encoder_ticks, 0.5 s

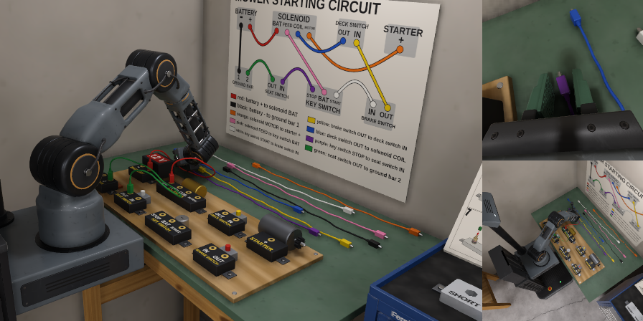R joints -17 51 95 96 50 39, 559 298 873, 19 85 -49, 98 -21 1, 28. Torso joints 492. Base. Camera -314 -972 1448, 62 70 -35, 76 -65 4
1859,2631,3126,3135,2615,2494,28,492,0,0,2048

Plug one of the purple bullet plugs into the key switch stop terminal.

1859,2632,3126,3135,2615,2495,0,491,0,0,2048
